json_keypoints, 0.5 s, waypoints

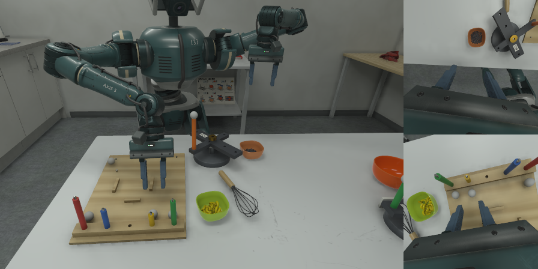R 588 -206 838, 39 -10 -92, -25 -97 0, 36. L 379 228 1020, 0 0 -100, -46 -89 0, 64. Base. Camera 1106 -262 1265, -83 30 -48, 34 94 1
{"right": {"points": [540.9, -194.1, 948.2, 594.7, -178.7, 838.5, 580.8, -232.7, 838.2]}, "left": {"points": [379.8, 228.0, 1140.2, 360.2, 190.8, 1020.3, 398.3, 265.2, 1020.2]}, "base": [0.0, 0.0, 0.000]}

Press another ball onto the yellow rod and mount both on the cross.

{"right": {"points": [569.1, -207.9, 920.0, 623.2, -192.4, 810.4, 609.4, -246.4, 810.1]}, "left": {"points": [379.9, 227.9, 1140.3, 360.4, 190.7, 1020.4, 398.5, 265.1, 1020.3]}, "base": [-0.2, 0.0, 0.000]}
